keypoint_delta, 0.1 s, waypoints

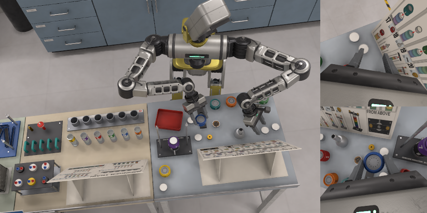R 84 1520 748, 30 82 -49, -86 1 -51, 57. L 381 1541 699, 47 83 -29, -53 0 -85, 56. Base. Camera 1625, -7 88 48, 100 8 0

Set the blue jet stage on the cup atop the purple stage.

R440488483468502467473500505 L527537510518498507504498514 B500500500
